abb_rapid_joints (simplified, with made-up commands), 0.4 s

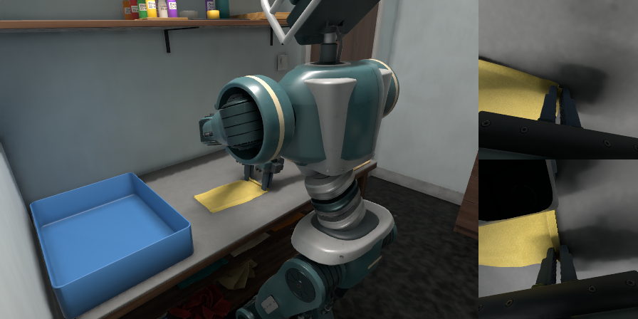R joints 50 41 -82 118 53 -77 74, 344 -101 15, 7 16 -98, 3 -99 -15, 8. L joints 70 -15 -99 50 -105 81 69, 453 -102 14, 0 12 -99, 1 -99 -12, 8. Torso joints 410. Base. Camera -396 584 570, 73 -55 -40, -61 -79 -4
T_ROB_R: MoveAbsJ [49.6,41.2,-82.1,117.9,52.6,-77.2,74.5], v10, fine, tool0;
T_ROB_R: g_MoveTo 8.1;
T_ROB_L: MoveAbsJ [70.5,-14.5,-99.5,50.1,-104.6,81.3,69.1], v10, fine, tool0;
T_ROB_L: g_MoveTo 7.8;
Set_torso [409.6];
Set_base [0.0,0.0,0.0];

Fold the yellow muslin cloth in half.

T_ROB_R: MoveAbsJ [50.0,40.8,-81.6,118.5,53.0,-78.2,75.5], v20, fine, tool0;
T_ROB_R: g_MoveTo 6.3;
T_ROB_L: MoveAbsJ [71.2,-13.4,-99.4,52.1,-104.5,82.3,70.1], v20, fine, tool0;
T_ROB_L: g_MoveTo 6.7;
Set_base [0.0,-0.1,0.0];
